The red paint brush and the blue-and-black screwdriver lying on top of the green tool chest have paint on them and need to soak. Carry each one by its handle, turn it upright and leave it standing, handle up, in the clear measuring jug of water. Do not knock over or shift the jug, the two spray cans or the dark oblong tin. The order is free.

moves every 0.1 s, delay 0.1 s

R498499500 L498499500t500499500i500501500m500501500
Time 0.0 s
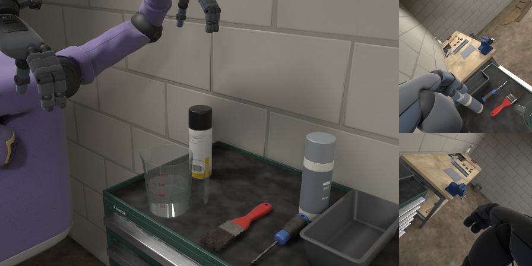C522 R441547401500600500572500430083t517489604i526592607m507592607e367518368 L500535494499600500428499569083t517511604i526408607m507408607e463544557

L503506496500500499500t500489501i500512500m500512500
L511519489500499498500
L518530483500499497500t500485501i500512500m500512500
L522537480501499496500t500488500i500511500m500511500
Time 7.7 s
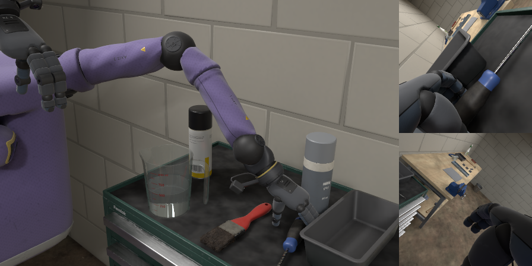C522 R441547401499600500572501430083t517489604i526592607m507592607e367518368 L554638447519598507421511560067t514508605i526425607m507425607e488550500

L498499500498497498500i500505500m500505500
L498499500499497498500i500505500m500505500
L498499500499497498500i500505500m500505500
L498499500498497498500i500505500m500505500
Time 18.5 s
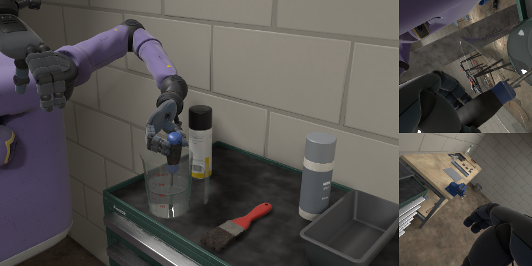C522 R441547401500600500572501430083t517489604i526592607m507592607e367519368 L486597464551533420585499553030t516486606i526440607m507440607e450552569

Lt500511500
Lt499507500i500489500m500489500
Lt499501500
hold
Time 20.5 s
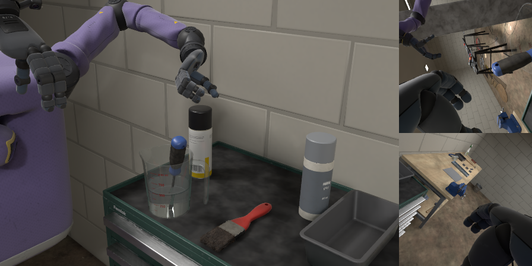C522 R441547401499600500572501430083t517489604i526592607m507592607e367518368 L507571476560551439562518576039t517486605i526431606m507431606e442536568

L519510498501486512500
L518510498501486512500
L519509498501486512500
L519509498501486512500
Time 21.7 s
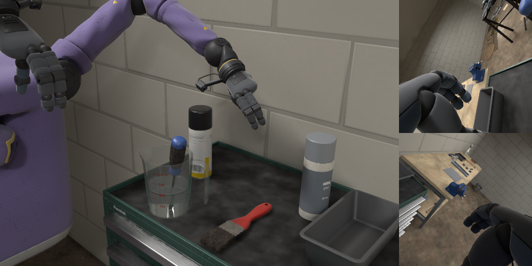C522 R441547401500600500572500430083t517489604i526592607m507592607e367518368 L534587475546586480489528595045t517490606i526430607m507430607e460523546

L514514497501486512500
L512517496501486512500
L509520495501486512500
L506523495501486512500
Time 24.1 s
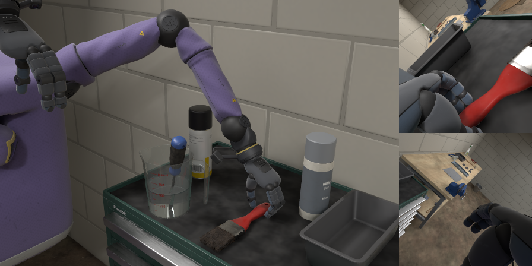C522 R441547401499600500572501430083t517489604i526592607m507592607e367518368 L539639468501600501427500569035t517485606i526435607m507435607e484539514

Lt500496500i500506500m500506500
Lt500496500i500506500m500506500
Lt500501500i500501500m500503500
Lt501488498i500507498m500503499
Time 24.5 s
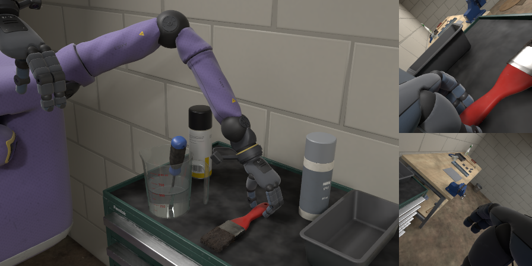C522 R441547401500600500572501430083t517489604i526592607m507592607e367518368 L539638468501600501427500569027t517484606i526441607m507441607e484539514

L498500500t502477494i500513494m500507497
Lt503468489i500519491m500510496
Lt503470490
Lt503469489i500520491m500511496
hold
L499497500
L502486500500500499500
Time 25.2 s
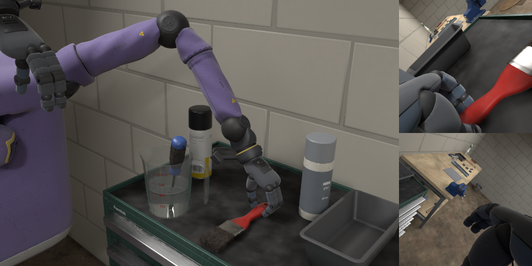C522 R441547401500600500572501430083t517489604i526592607m507592607e367518368 L539639468501600501427500569024t517482606i526442606m507442606e484539514

L505472500500502497500
L505458501500504495500
L505449502499506492500
L504446503499509489500
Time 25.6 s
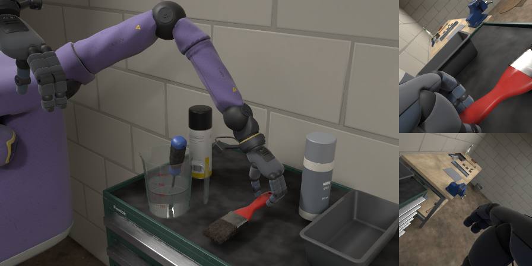C522 R441547401499600500572501430083t517489604i526592607m507592607e367518368 L541629468505600501429503571024t517482606i526442606m507442606e481532513

L501448504499511487500
L500450504498512486500
L499450504498512486500
L499450504499511487500
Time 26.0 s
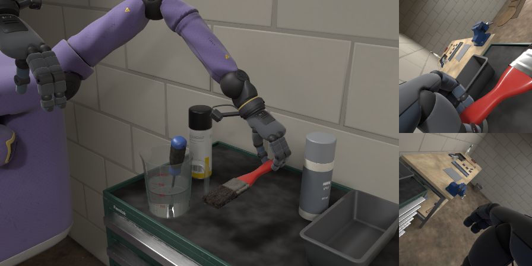C522 R441547401499600500572501430083t517489604i526592607m507592607e367518368 L544606469524597497443517581024t517482606i526442606m507442606e472523523

L499451504499511486500
L498452504499512486500
L496454506498512486500
L494457507498511486500
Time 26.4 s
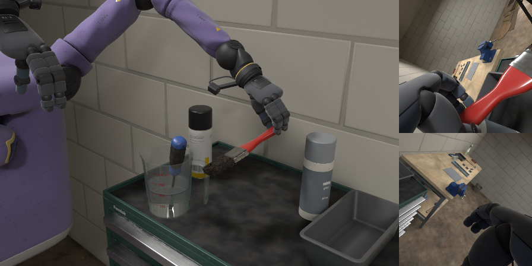C522 R441547401499600500572501430083t517489604i526592607m507592607e367518368 L544585470542590489463528589024t517482606i526442606m507442606e464518533

L491461507499511487500
L488464508499512487500
L485467509498512486500
L482470511498512486500
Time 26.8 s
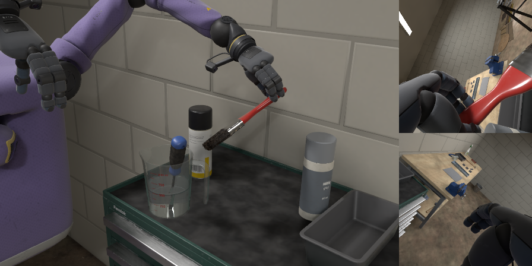C522 R441547401499600500572501430083t517489604i526592607m507592607e367518368 L542568473557579478486536592024t517482606i526442606m507442606e457518544

L480473512499511486500
L478477513499511486500
L475479513499512486500
L474480513499512486500
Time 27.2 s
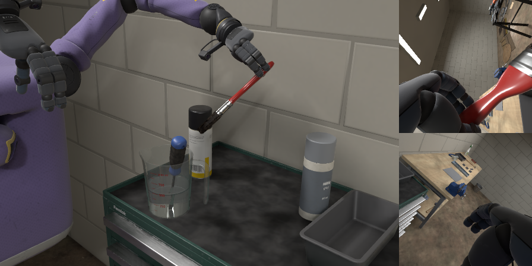C522 R441547401499600500572501430083t517489604i526592607m507592607e367518368 L534557478568565465511538592024t516482606i526442606m507442606e449524556

L474482513498512487500
L474483513498512487500
L473485511499511487500
L472488509499511486500
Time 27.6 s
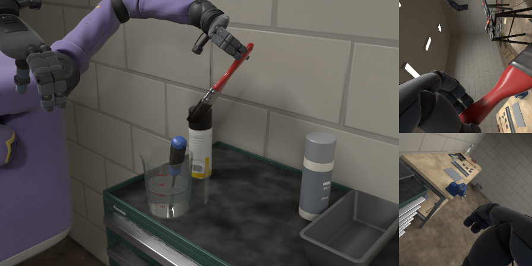C522 R441547401499600500572501430083t517489604i526592607m507592607e367518368 L523549483572549450536536586024t516482606i526442606m507442606e441531566

L470492506499512486500
L468496503499512486500
L467499501499512487500
L466503498499512487500
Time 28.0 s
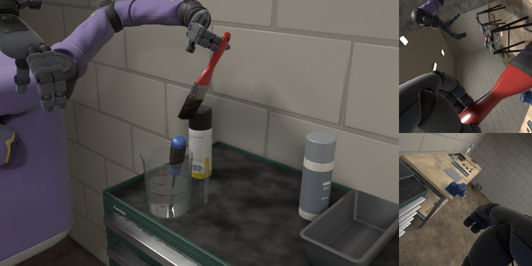C522 R441547401499600500572501430083t517489604i526592607m507592607e367518368 L511545485571532437557527578024t516482606i526442606m507442606e435539573

L465506496499512486500
L463508494498512486500
L463509493498512486500
L465508493499511487500
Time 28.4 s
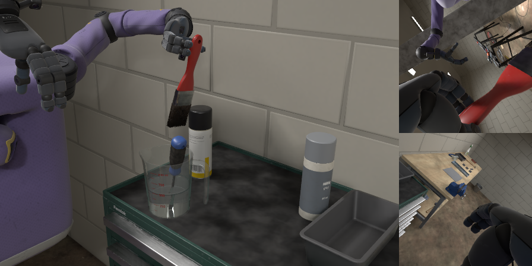C522 R441547401499600500572501430083t517489604i526592607m507592607e367518368 L496547483563516424575515565024t517482606i526442606m507442606e430548577

L466508494499511488500
L470507495499510489500
L476506495500508491500
L486503497500504495500
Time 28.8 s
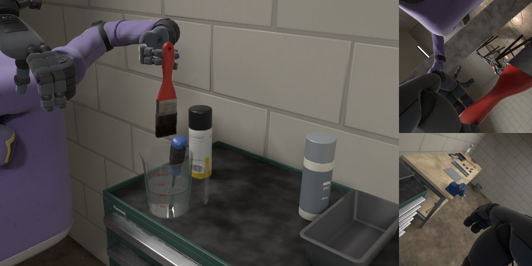C522 R441547401499600500572501430083t517489604i526592607m507592607e367519368 L482551480552503414586501552024t517482606i526442606m507442606e426555579

hold
L498498500
hold
L498500500500501500500
L499512501496502499500
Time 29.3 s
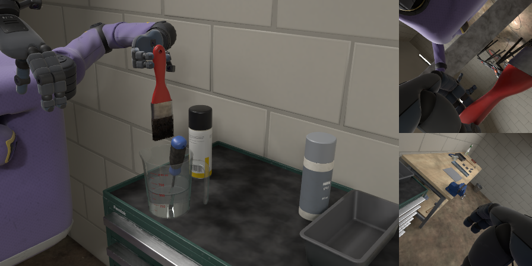C522 R441547401499600500572501430083t517489604i526592607m507592607e367518368 L478552480549501413587498549024t517481606i526442606m507442606e425556579

L500525502493503499500
L499534503494502499500
L497540503496501499500
L496542503
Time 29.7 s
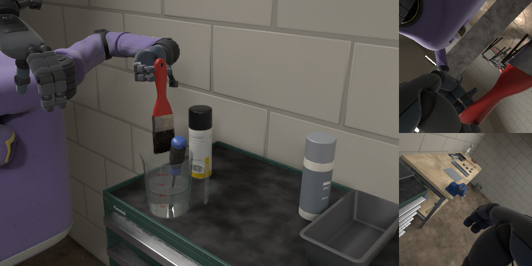C522 R441547401499600500572501430083t517489604i526592607m507592607e367519368 L479562480546494411589500546024t517482606i526442606m507442606e426561580

L496541504499500499500
L497538504499500499500
L497534504498500499500e502513500
L496530504498500498500
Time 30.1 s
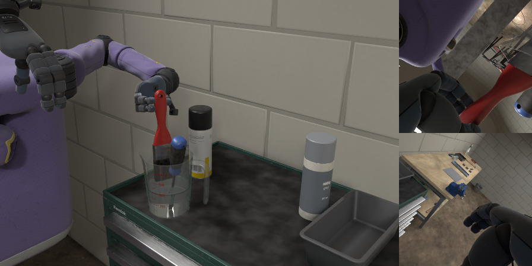C522 R441547401500600500572501430083t517489604i526592607m507592607e367518368 L478580482545490411589501546024t517482606i526442606m507442606e425566580

L495527505498500498500
L496521504498500499500
L497515503499500499500t503477493i500515494m500508497
L498508502t501492498i500505498m500503499
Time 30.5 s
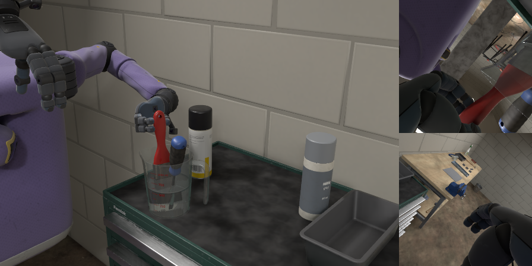C522 R441547401499600500572501430083t517489604i526592607m507592607e367519368 L476592484545486412589500546024t517482606i526442606m507442606e426570580

L498503500t500501500i500499500m500499500
Lt501503500i500497500m500497500
L499501500t501504500i500495500m500495500
L498499500500500500500t501514500i500484500m500486500
